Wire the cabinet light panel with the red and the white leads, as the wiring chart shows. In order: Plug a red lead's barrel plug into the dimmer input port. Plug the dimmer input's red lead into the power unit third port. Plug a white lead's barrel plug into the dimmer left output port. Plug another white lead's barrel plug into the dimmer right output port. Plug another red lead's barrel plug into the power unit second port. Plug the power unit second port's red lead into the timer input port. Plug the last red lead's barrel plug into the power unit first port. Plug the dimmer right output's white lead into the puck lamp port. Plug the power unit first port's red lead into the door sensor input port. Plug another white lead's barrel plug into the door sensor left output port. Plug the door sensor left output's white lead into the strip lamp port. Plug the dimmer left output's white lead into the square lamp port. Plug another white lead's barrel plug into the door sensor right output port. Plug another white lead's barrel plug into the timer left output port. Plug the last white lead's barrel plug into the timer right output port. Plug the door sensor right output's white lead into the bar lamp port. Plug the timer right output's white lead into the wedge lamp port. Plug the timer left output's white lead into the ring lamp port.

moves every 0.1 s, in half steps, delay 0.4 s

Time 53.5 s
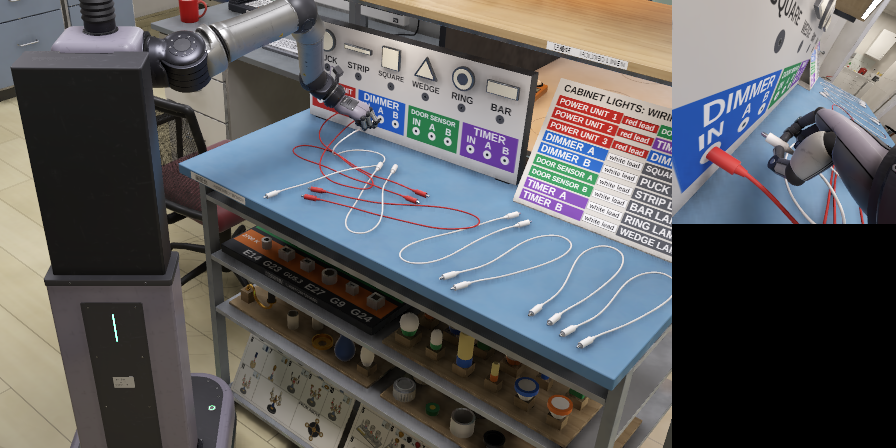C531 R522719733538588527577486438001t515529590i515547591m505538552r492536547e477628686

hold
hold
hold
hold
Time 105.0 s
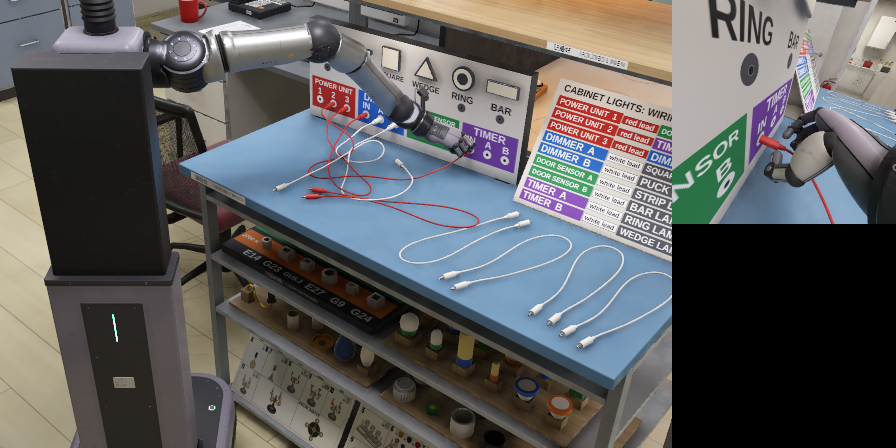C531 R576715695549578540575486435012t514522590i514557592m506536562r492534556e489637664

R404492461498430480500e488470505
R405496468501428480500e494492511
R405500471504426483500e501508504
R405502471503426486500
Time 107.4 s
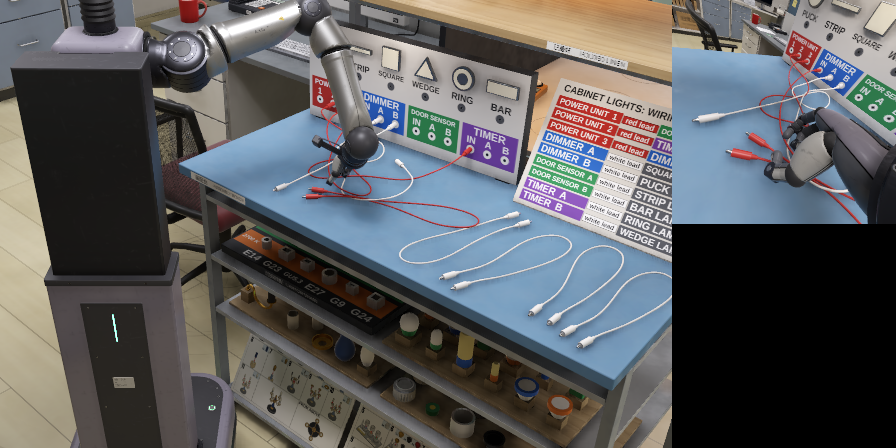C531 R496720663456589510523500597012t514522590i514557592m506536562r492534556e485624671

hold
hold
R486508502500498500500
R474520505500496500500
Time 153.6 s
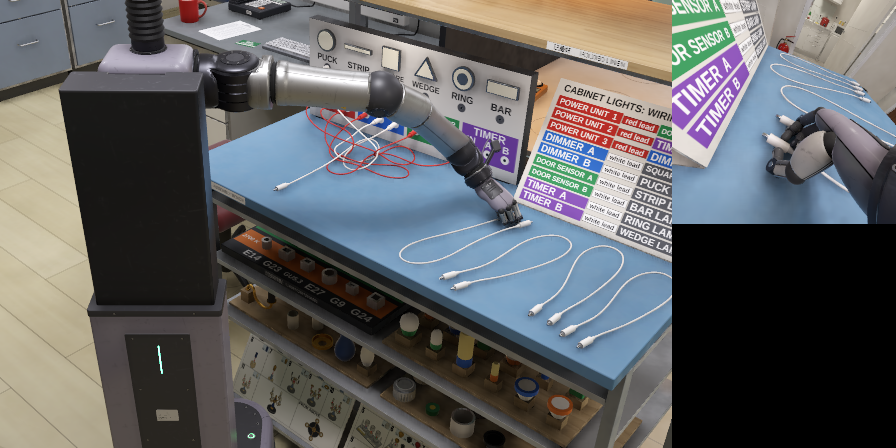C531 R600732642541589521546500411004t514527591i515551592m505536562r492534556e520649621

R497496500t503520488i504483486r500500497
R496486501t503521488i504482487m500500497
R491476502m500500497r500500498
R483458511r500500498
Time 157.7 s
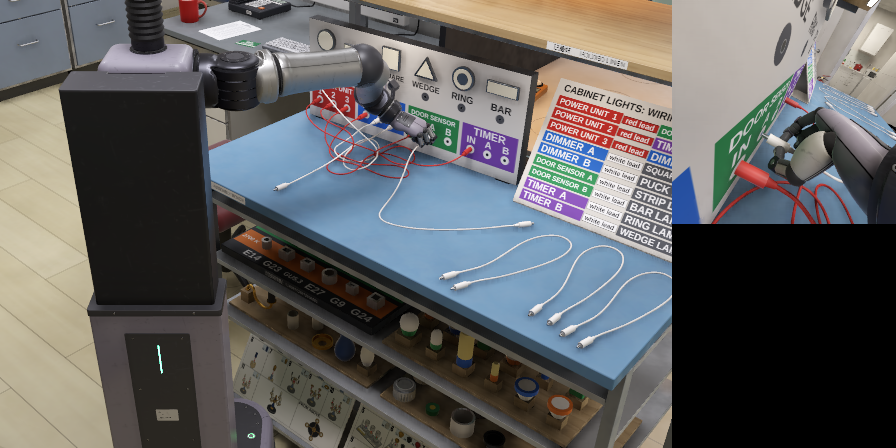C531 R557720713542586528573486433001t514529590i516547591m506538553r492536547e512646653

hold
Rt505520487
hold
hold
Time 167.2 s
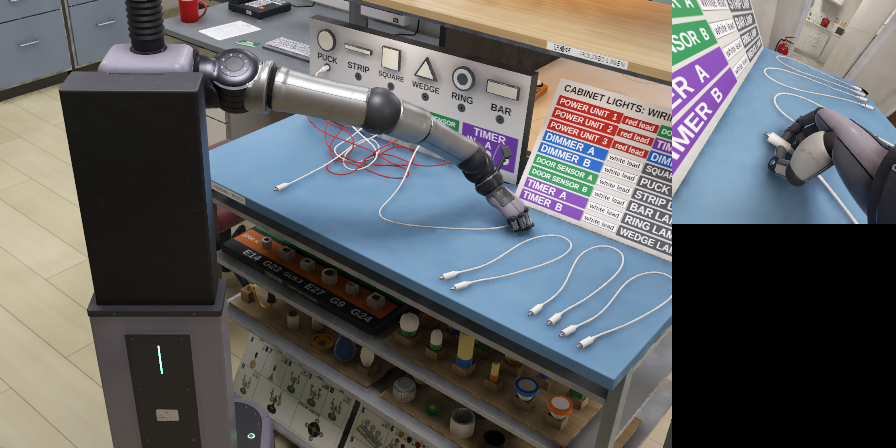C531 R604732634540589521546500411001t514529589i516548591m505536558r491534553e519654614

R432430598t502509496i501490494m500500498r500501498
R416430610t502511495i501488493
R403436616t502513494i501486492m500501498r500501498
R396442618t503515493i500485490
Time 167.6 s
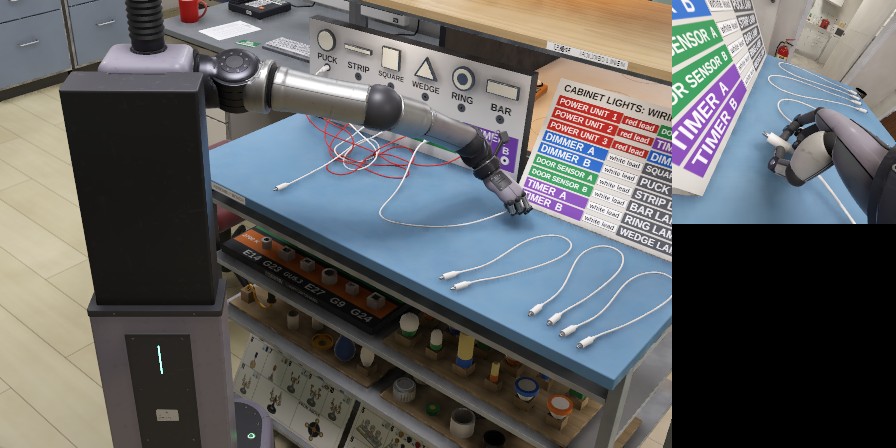C531 R602724642540589521546500411001t514529589i517548591m505536556r491534551e519652613

R392450619500498500500t504517491i502483488r500501498
R388454617500494500500t504519489i503482486
R386458619500490500500t505519489r500501499
R385460617500488500500i504483487
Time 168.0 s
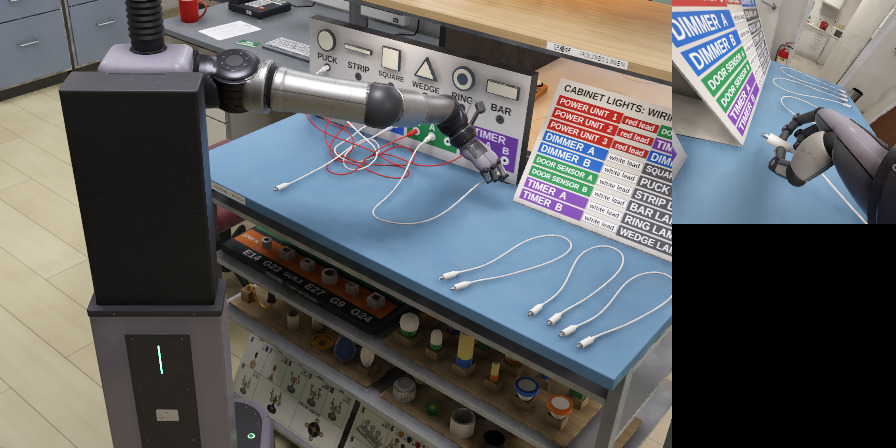C531 R589714659540589521546500411001t513529589i517547591m505537554r491535548e519651612

R384464616500486500500
R384466613500486503500
R384468613499484501500t504517491i504484488
R384468613499484501500t503513494i503487492m500501499
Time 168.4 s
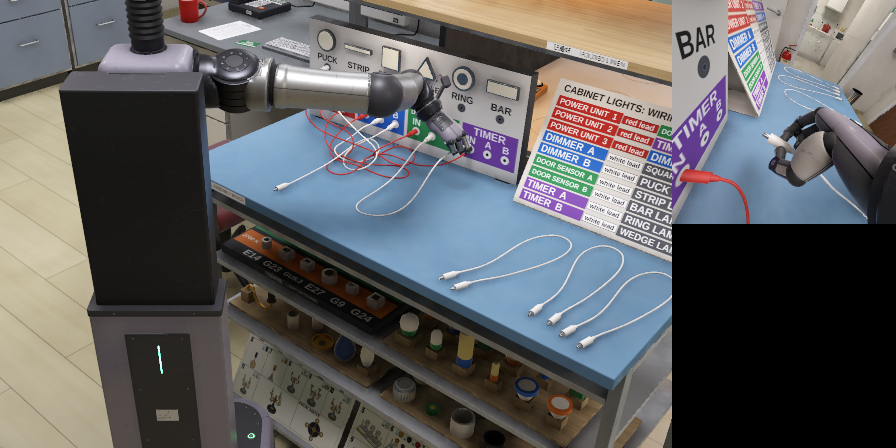C531 R572706678540589522549500413001t514529589i516547591m505537553r491536547e520648619

R381470613500482500500t503508497i502491495r500501499
R381472613500480500500i502492495
R381474613501480501500t502508497
R382476614501480501500
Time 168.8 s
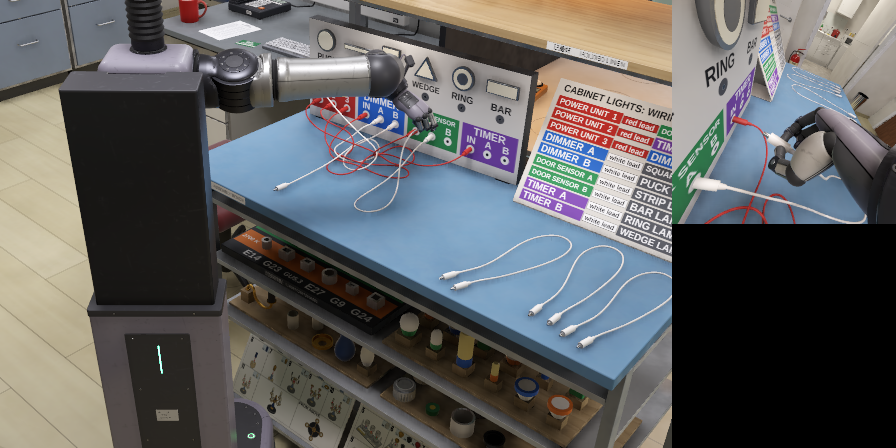C531 R553701697538589525556500417001t514529589i516547591m505537553r491536547e520643632

R382478614501478501500
R385482614500478500500
R394484606500478500500
R407488597500480500500
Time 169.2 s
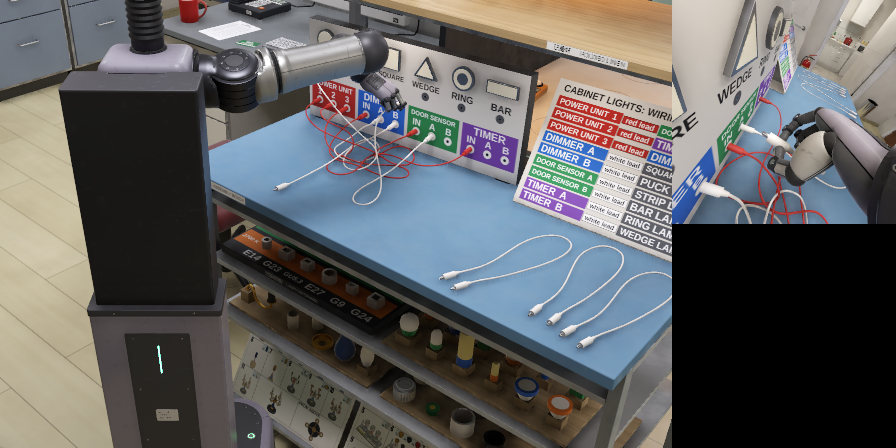C531 R534696716535589529565500424002t515528590i517548591m505538552r491537546e514637649

R427492581501484501500
R445498564501488501500t503508497i500491494r500499501
R466500545500492500500
R480502529
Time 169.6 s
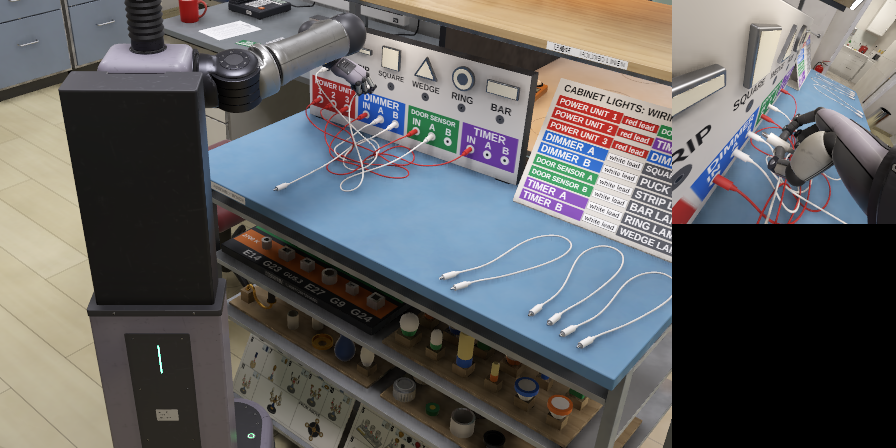C531 R516694734531589533573499432002t514528590i517548591m505538552r491537546e503633665

R492500515
R497500506
hold
hold
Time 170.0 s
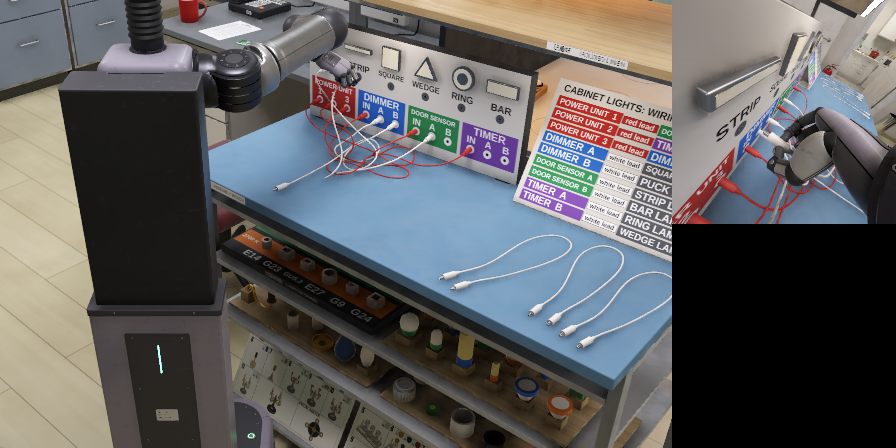C531 R507694745529589535578500437003t516528590i515547591m505538552r491536547e494634675

R499498499
hold
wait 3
R499498496
hold
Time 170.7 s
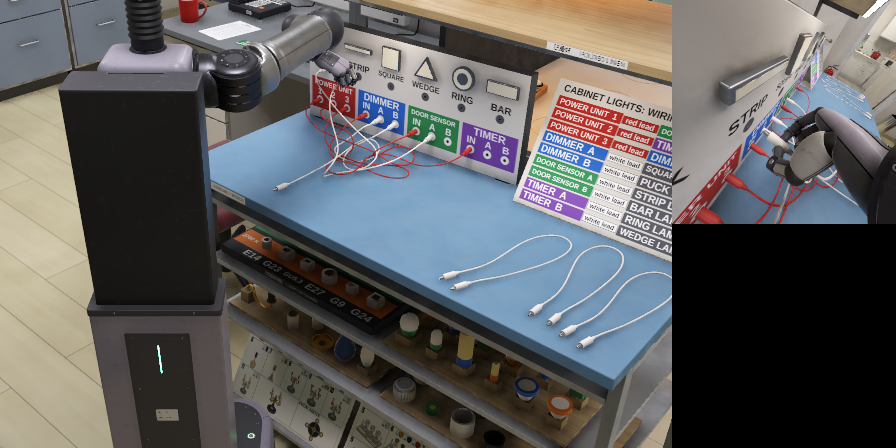C531 R507694747528589535578500437003t516528590i516547591m505538552r491536547e492634676

hold
R499496496
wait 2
Rt501509497i502492495m500499501
hold
R501498504497494503500
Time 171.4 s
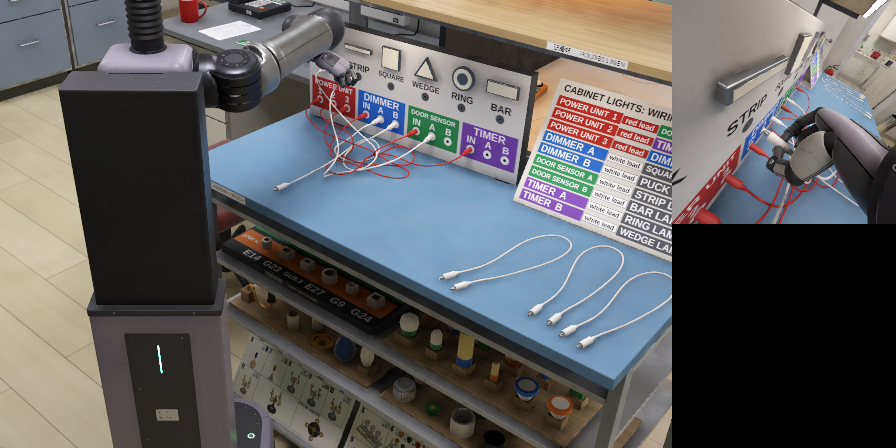C531 R507694746528589535578500437003t516528590i516547591m505538552r491536547e492634676

R507498510494488505500
R511498515491482508500
R512498516490480507500
R512498513
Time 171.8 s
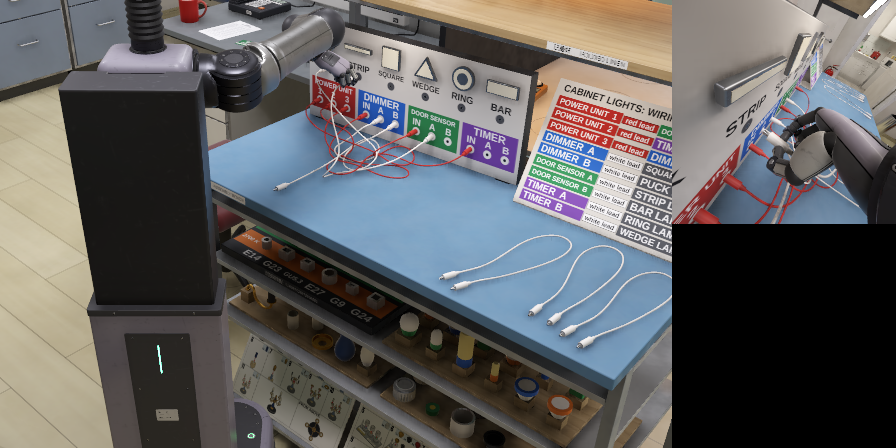C531 R507694746529589535578500437002t515528590i517548591m505538553r491536547e492634676

R509496513497492503500
R508496512500498500500
R507496510504498499500
R505498506506500497500
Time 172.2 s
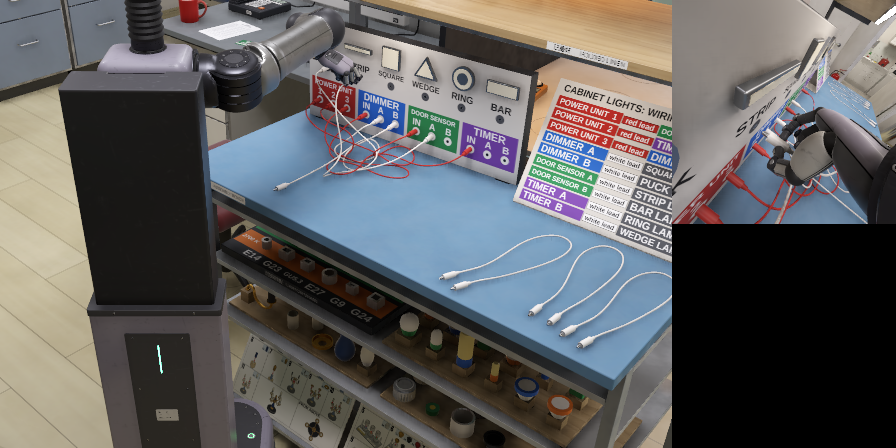C531 R508694748522592533583500444002t515528590i518548591m505537553r491536547e492634676

R504498504507500496500
Rt503511495i501489493
R501498504503500497500t504513493i501487491
Rt504515492i502486490
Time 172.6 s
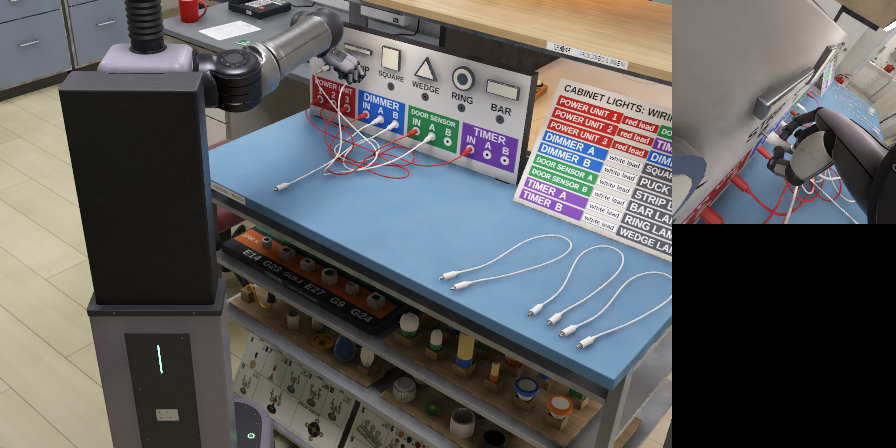C531 R510694751521592533585500447002t515528590i518548591m505537553r491536547e491635677

Rt505517491i504485490
Rt505518490i504483488
Rt505519489i504482487
R497500497
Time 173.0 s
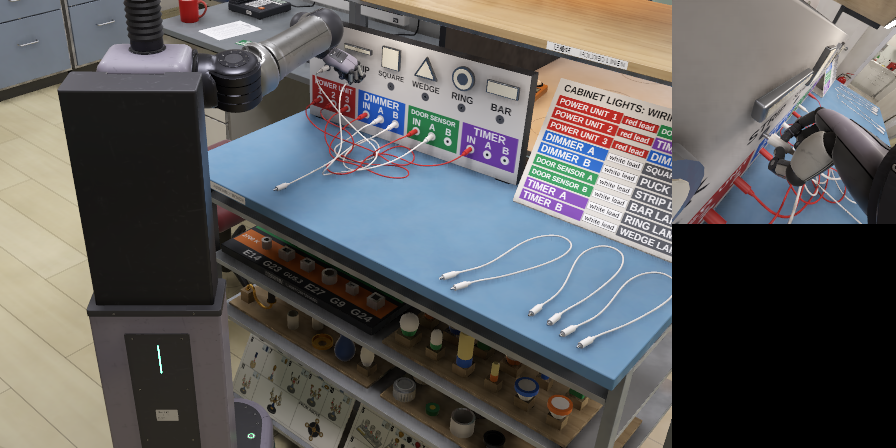C531 R510694751522591535585500447002t514528590i515547591m505537553r491536547e491635677

R491498490e512504492
R487498482
R484498480t504517490i503484488
R484498482t504513494i503487492m500501499r500501499
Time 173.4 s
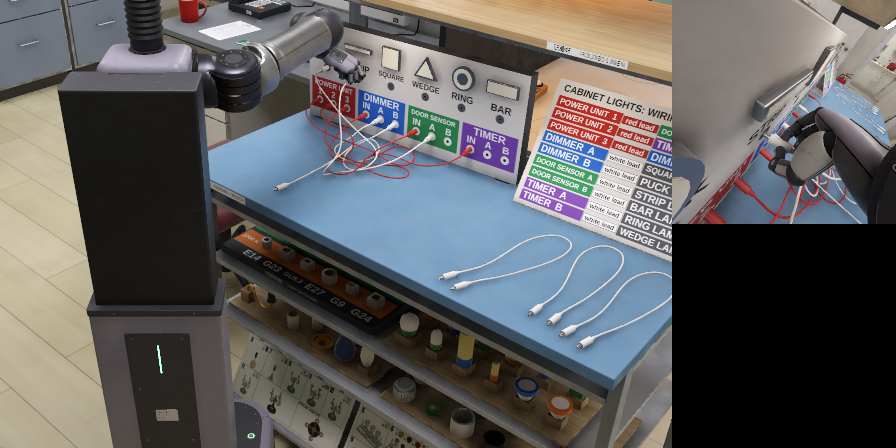C531 R510694751522591536585500447001t514529589i516547591m505537553r491536547e491635677

R488496487t503508497i501491495
Ri501492495
R496498496t502508497
Rr500500501
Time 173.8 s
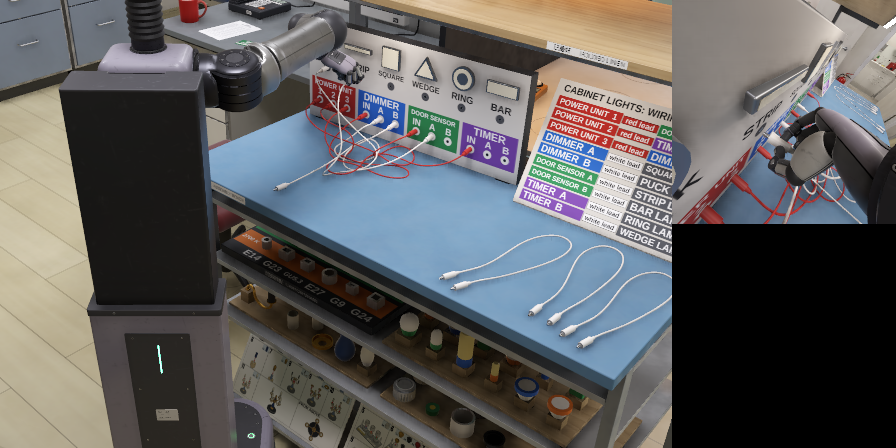C531 R509694749522591536585500447001t514529589i516547591m505537553r491536547e494635675

hold
hold
R501502504500508500500
R505504509500516500500
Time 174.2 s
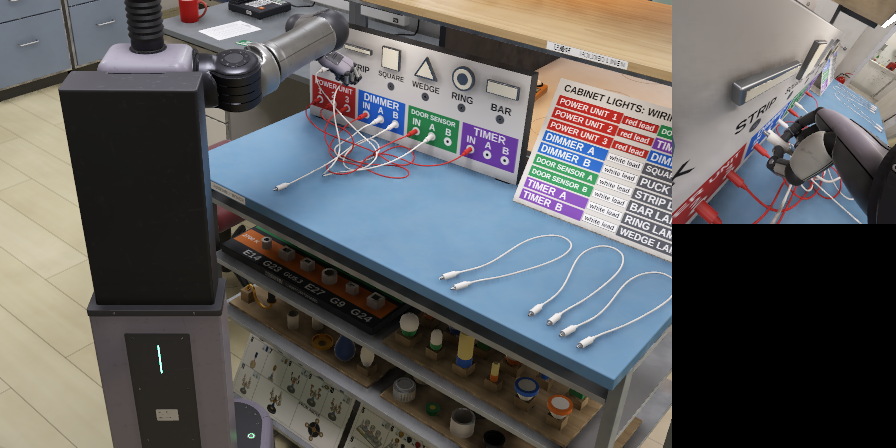C531 R508694748522591536585500447002t516528590i515548591m505538552r491537546e494635674

R508504514
R509502513
R508500512501504499500
R508498509506502497500
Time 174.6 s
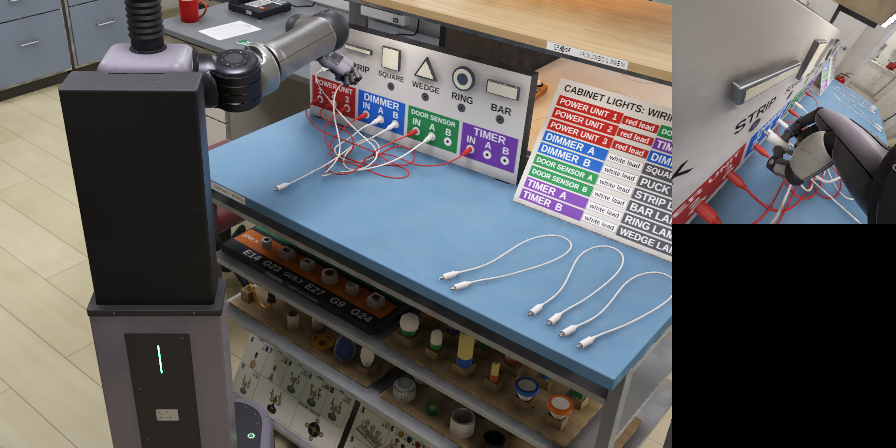C531 R508694748523591535584500446003t516528590i515547591m505538552r491537547e494635675

R505496506507500496500
R504492504507500496500
R501492501504500496500
Rt501511494i502490494m500499501
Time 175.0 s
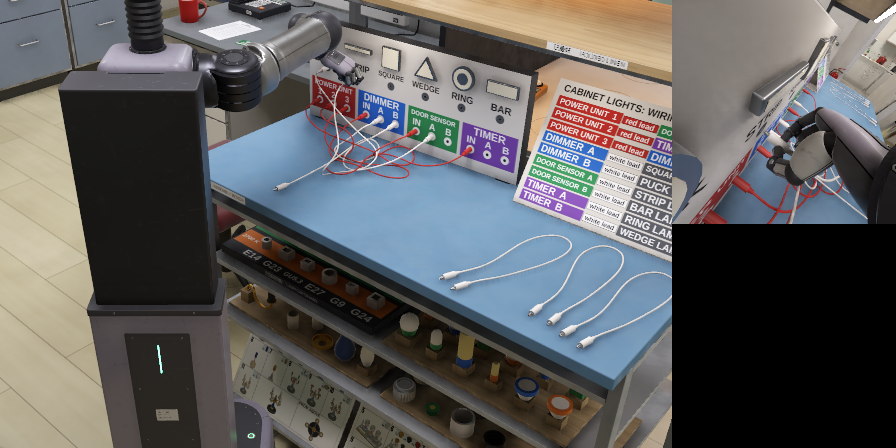C531 R510695750525591534581500441003t516528590i515547591m505538552r491537547e490636678

Rt502513493i503488493r500499500
Rt502515492i503486491
Rt503517491i503484489
Rt503518490i504483488
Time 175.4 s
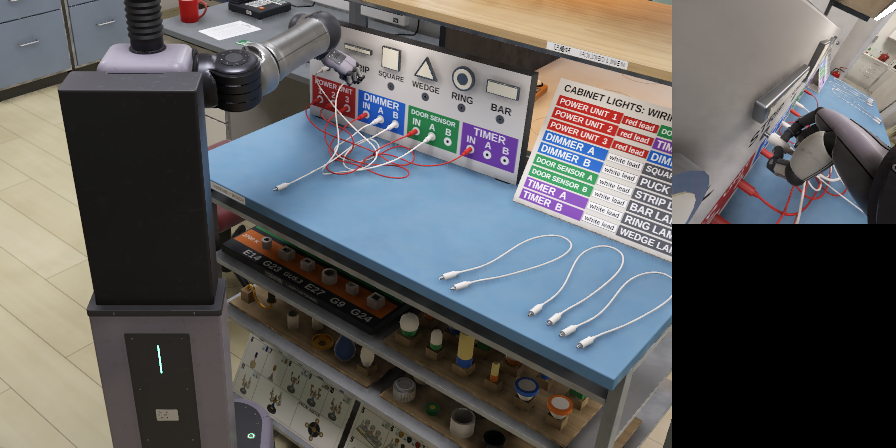C531 R510694751527589537580501441003t515528590i516547591m505538552r491537547e490636678

Rt503519489i504482487
R499498501503500497500
R500498506507504493500
R501496507513504491500
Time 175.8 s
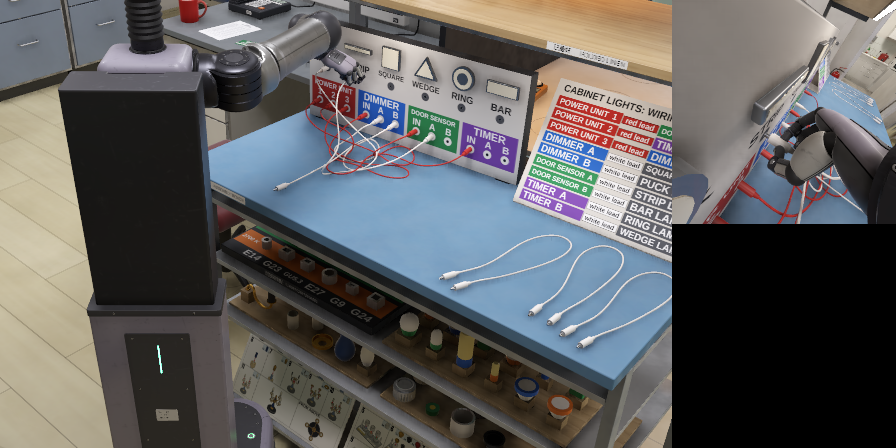C531 R511694751527589537580500440001t515529590i516548591m505537553r491536547e490636678

R502496511515504489500
R504496513513502491500
R506496516
R506496519
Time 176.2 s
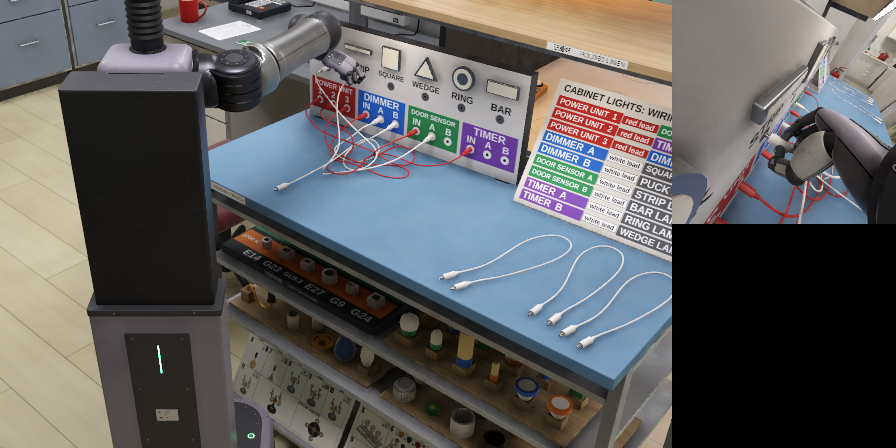C531 R511694751528588538580500440001t514529589i516548591m505537553r491536547e490637678

R508496520t504520488i504480486
R509498522
R506498519
hold
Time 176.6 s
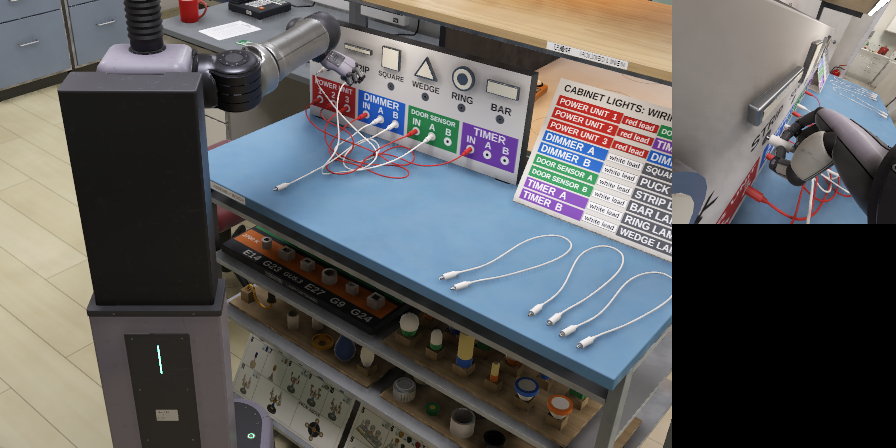C531 R511694752534584543579500438000t513530589i515548591m505537553r491536547e490637678

R500498508
R497498503
R494498500
R493498495
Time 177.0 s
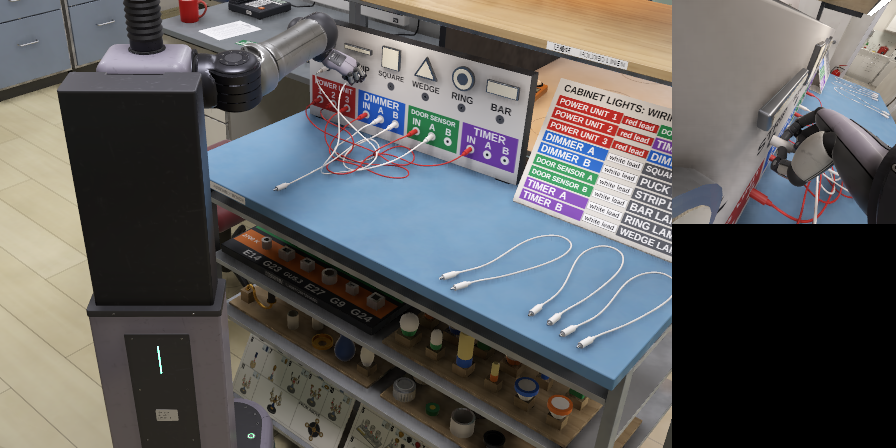C531 R512694754534583543579500438000t511530589i515549592m505537553r491536547e489638679

hold
hold
hold
hold
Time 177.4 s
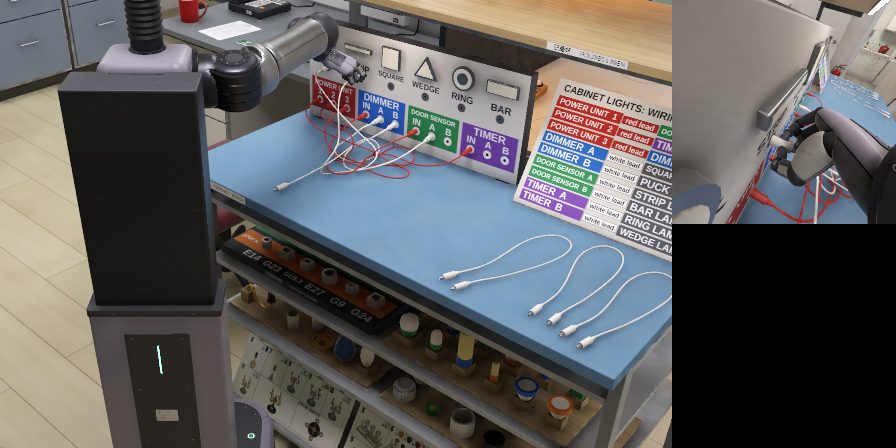C531 R512694753534583544579500438000t512530589i516549592m505537553r491536547e489637678

Rt502512494i502487493
Rt500501500i500498500
Rt500499500i500501500
Rt500497500i500502500
Rt500496500i500503499
